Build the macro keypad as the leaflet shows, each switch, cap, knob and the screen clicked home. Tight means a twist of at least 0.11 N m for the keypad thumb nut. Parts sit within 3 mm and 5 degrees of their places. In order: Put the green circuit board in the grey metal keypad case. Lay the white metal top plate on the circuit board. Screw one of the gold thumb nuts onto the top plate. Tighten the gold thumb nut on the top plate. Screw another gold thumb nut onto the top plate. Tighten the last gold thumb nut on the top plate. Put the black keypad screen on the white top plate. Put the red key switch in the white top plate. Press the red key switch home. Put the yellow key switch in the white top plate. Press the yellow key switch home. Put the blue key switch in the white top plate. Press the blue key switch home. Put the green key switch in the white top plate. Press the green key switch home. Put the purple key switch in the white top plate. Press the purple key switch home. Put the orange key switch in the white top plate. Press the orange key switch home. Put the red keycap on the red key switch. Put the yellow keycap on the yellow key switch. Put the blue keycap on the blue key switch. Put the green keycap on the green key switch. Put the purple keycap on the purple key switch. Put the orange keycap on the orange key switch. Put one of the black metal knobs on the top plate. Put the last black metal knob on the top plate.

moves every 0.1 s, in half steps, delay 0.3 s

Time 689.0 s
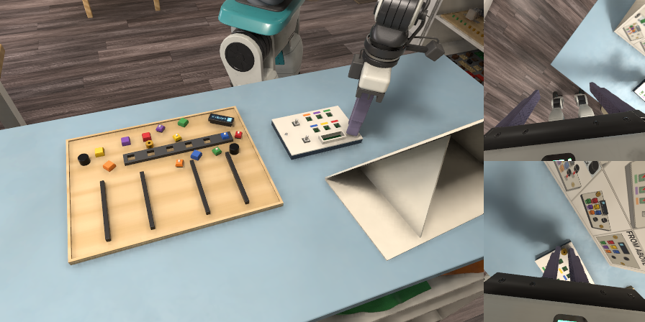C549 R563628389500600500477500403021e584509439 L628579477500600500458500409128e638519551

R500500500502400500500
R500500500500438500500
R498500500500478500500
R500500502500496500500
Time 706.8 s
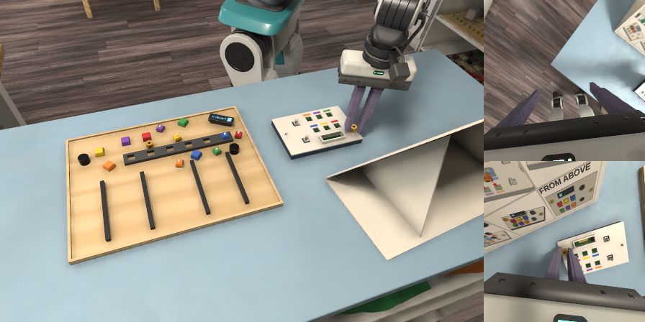C549 R563628389500600500403500524015e586512441 L628580477500600500458500409128e638519551

R500500500500608500500
R500500500500608500500
R500500500500608500500
R500500500500608500500
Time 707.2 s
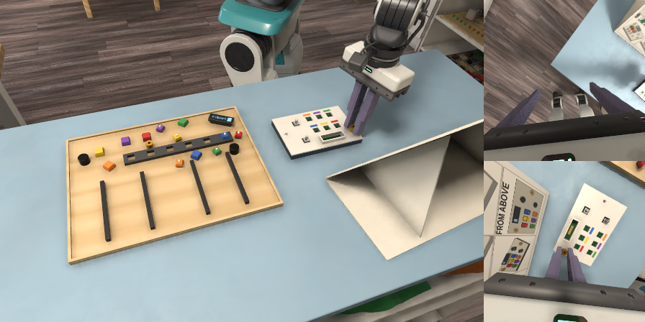C549 R563628389500600500451500587015e587513442 L628579477500600500458500409128e638519551

R500500500500608500500e500500500
R500500500500610500500
R500500500500610500500
R500500500500608500500
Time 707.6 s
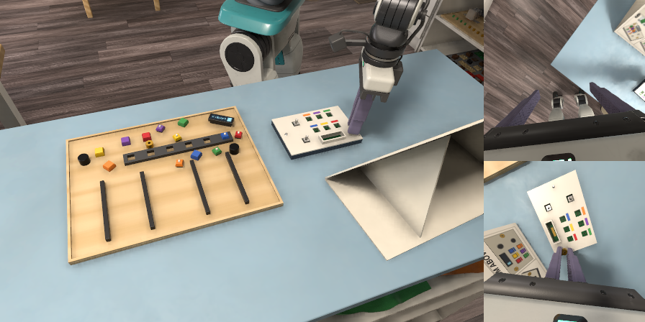C549 R563628389500600500530500595014e587514443 L628579477500600500458500409128e638519551

R500500500500602500500
R500500500500570500500
R500500500500534500500
hold
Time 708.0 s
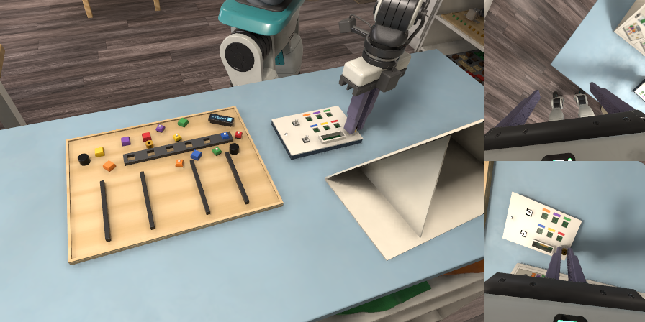C549 R563628389500600499590500544015e587515444 L628579477500600500458500409128e638519551

hold
R498500500502510500500e496492491
R498500500502520500500
R500500500500520500500
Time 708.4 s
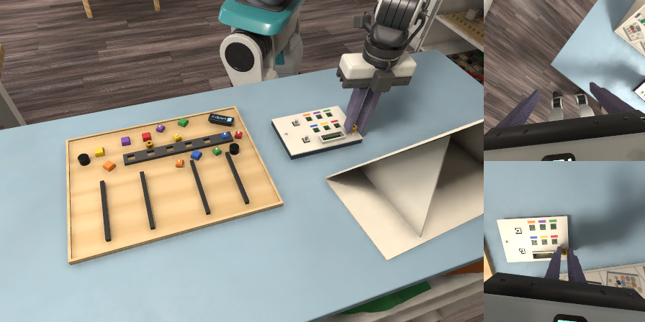C549 R563628389500600499599500512015e588515444 L628579477500600500458500409128e638519551

R500500500498514500500
hold
hold
R500500500500510500500
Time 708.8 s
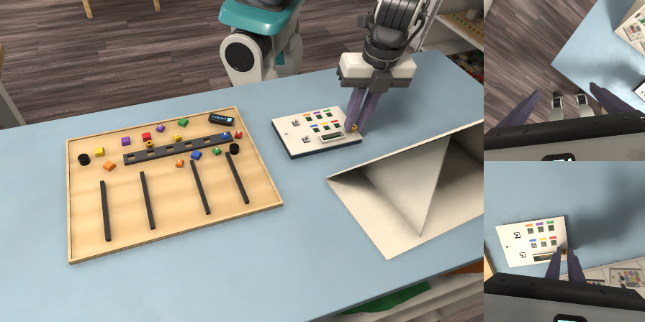C549 R563628389500600500600500501015e587514443 L628579477500600500458500409128e638519551

R500500500500518500500
R500500498500518500500
R500500498500512500500
R500500500500506500500
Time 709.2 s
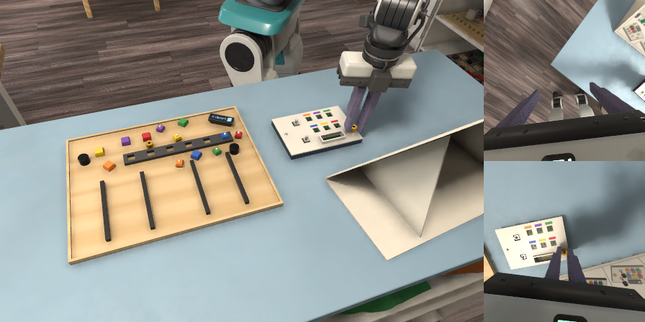C549 R563628389500600499600500496015e587514443 L628579477500600500458500409128e638519551

hold
hold
R498500500500510500500
R498500500500520500500
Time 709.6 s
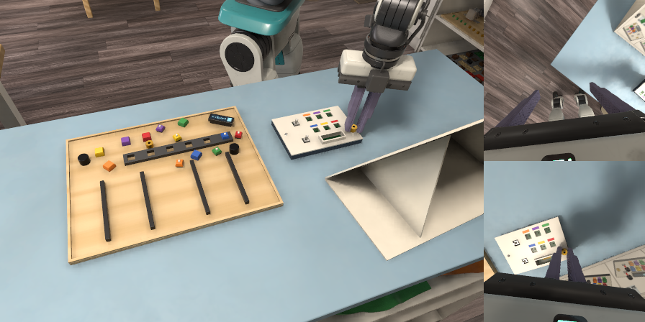C549 R563628389500600500599500486014e587515443 L628579477500600500458500409128e638519551

R500500500500518500500
R500500500500512500500
hold
hold
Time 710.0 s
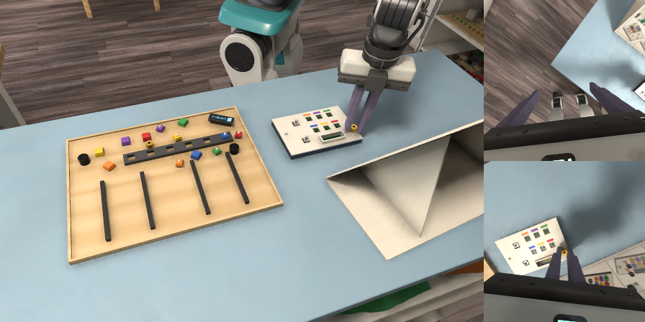C549 R563628389500600500598500478014e587515443 L628579477500600500458500409128e638519551

R498500500500502500510
R498500500500502500507
hold
hold
R502500500500494500500
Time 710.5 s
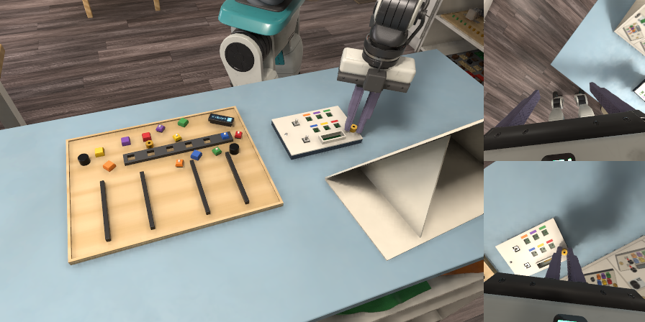C549 R563628389500600499596500473014e587515444 L628579477500600500458500409128e638519551

R502500500500456500500
R500500500500416500500
R500500500500398500500e497494495
R500500500500394500500
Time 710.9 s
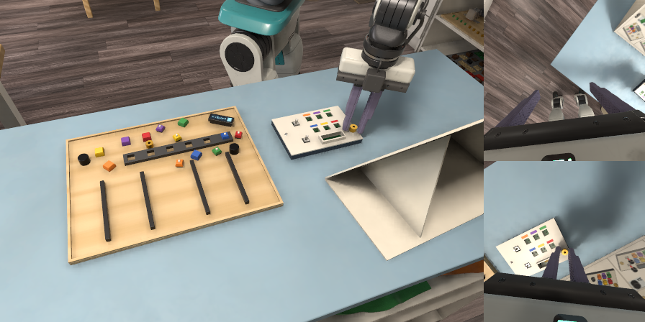C549 R563628389500600499597500475021e587515443 L628579477500600500458500409128e638519551

R500500500500394500500
R500500500500396502500
R500500500500396500500
R500500498500394500500e497492495
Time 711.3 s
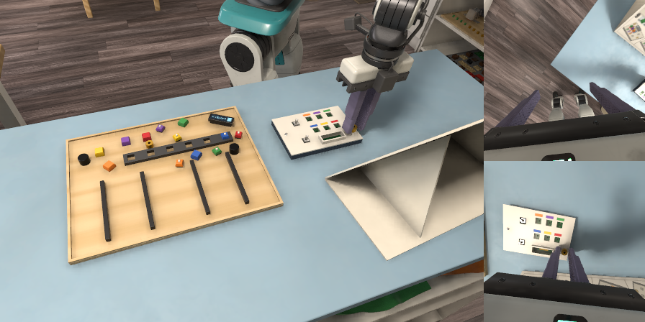C549 R563629389500600500590500544021e587514443 L628579477500600500458500409128e638519551

R500500500500394500500
R502500500500396500500
R500500500500396500500
R500500500500402500500
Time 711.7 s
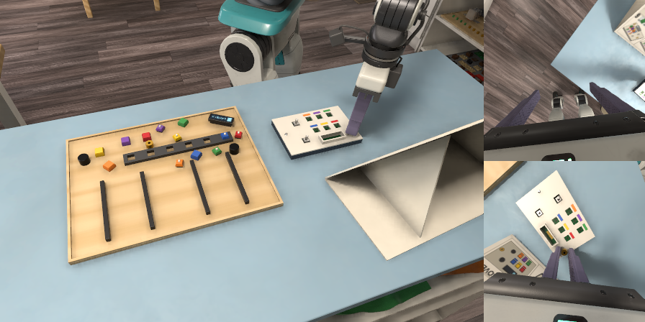C549 R563629389500600500531500595021e587514442 L628579477500600500458500409128e638519551

R498500500500438500500
hold
hold
R500500500500500500479
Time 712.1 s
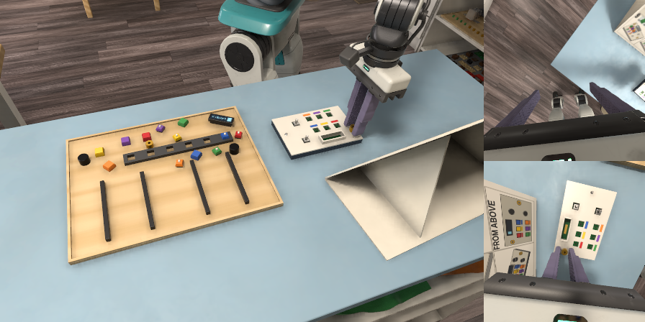C549 R563628389500600500456500590021e587513442 L628579477500600500458500409128e638519551

hold
hold
hold
R500500500500508500500
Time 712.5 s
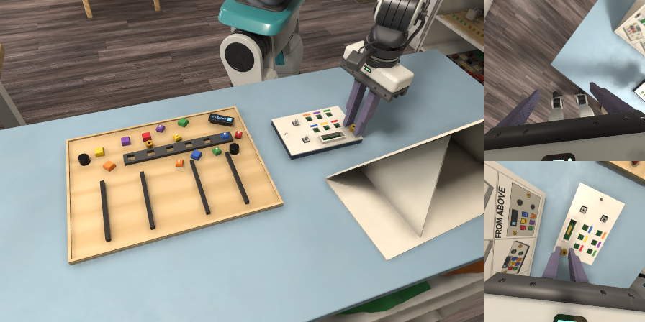C549 R563628389500600500447500585021e587513442 L628579477500600500458500409128e638519551

R500500500500544500500
R500500500500582500500e500500500
R500500500500602500500
R500500500500604500500
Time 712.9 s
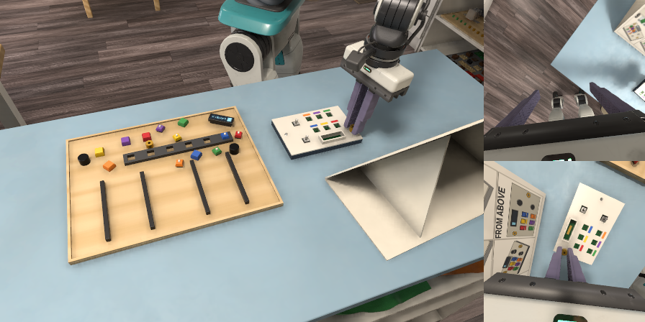C549 R563628389500600500449500586014e587513442 L628579477500600500458500409128e638519551

R500500500500604500500
R500500500500604500500e500500500
R500500500500604500500
R500500498500604500500
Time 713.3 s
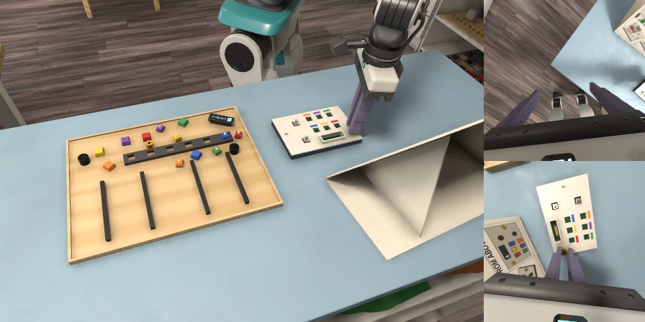C549 R563628389500600500515500599015e587514443 L628579477500600500458500409128e638519551

R500500498500604500500
R500500498500596500500
R500500498500566500500e500498500
R500500500500532502500
